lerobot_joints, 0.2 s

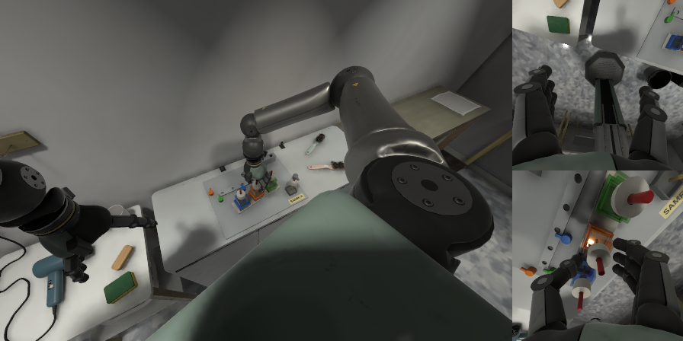R joints 85 54 -114 104 -65 -9 -67, 452 -322 121, -4 -2 -100, -90 -43 5, 46, tips 0 -32 145, 23 31 147, 0 31 147, -23 31 146. L joints 122 33 -107 131 -73 21 -83, 391 124 381, 0 0 -100, 0 -100 0, 126, tips 0 76 145, 23 -74 147, 0 -74 147, -23 -74 147. Torso joints 883. Base. Head -39 53. Camera 113 -48 801, 46 -38 -80, -63 -78 0
{"right_j1.pos": 84.6, "right_j2.pos": 54.1, "right_j3.pos": -114.4, "right_j4.pos": 103.6, "right_j5.pos": -65.0, "right_j6.pos": -8.9, "right_j7.pos": -67.4, "right_grip.pos": 37, "right_thumb_x.pos": 0.0, "right_thumb_y.pos": -32.3, "right_thumb_z.pos": 144.6, "right_index_x.pos": 23.0, "right_index_y.pos": 31.0, "right_index_z.pos": 146.7, "right_middle_x.pos": 0.0, "right_middle_y.pos": 31.5, "right_middle_z.pos": 146.8, "right_ring_x.pos": -23.0, "right_ring_y.pos": 30.8, "right_ring_z.pos": 146.3, "left_j1.pos": 122.0, "left_j2.pos": 33.3, "left_j3.pos": -107.2, "left_j4.pos": 131.3, "left_j5.pos": -73.2, "left_j6.pos": 20.5, "left_j7.pos": -83.0, "left_grip.pos": 100, "left_thumb_x.pos": 0.0, "left_thumb_y.pos": 75.7, "left_thumb_z.pos": 144.9, "left_index_x.pos": 23.0, "left_index_y.pos": -74.1, "left_index_z.pos": 146.5, "left_middle_x.pos": 0.0, "left_middle_y.pos": -74.1, "left_middle_z.pos": 146.5, "left_ring_x.pos": -23.0, "left_ring_y.pos": -74.1, "left_ring_z.pos": 146.5, "t1.pos": 883.2, "forward.pos": 0.0, "left.pos": 0.0, "turn_left.pos": 0.0, "pan.pos": -38.9, "tilt.pos": 53.1}

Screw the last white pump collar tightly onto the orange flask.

{"right_j1.pos": 86.6, "right_j2.pos": 53.6, "right_j3.pos": -117.6, "right_j4.pos": 104.9, "right_j5.pos": -63.3, "right_j6.pos": -9.9, "right_j7.pos": -95.1, "right_grip.pos": 36, "right_thumb_x.pos": 0.0, "right_thumb_y.pos": -32.7, "right_thumb_z.pos": 144.6, "right_index_x.pos": 23.0, "right_index_y.pos": 30.6, "right_index_z.pos": 146.6, "right_middle_x.pos": 0.0, "right_middle_y.pos": 31.4, "right_middle_z.pos": 146.5, "right_ring_x.pos": -23.0, "right_ring_y.pos": 30.2, "right_ring_z.pos": 146.3, "left_j1.pos": 121.9, "left_j2.pos": 33.3, "left_j3.pos": -107.3, "left_j4.pos": 131.3, "left_j5.pos": -73.1, "left_j6.pos": 20.3, "left_j7.pos": -82.9, "left_grip.pos": 100, "left_thumb_x.pos": 0.0, "left_thumb_y.pos": 75.8, "left_thumb_z.pos": 144.8, "left_index_x.pos": 23.0, "left_index_y.pos": -74.1, "left_index_z.pos": 146.5, "left_middle_x.pos": 0.0, "left_middle_y.pos": -74.1, "left_middle_z.pos": 146.5, "left_ring_x.pos": -23.0, "left_ring_y.pos": -74.1, "left_ring_z.pos": 146.5, "t1.pos": 884.4, "forward.pos": -0.1, "left.pos": -0.2, "turn_left.pos": 0.0, "pan.pos": -38.9, "tilt.pos": 53.1}
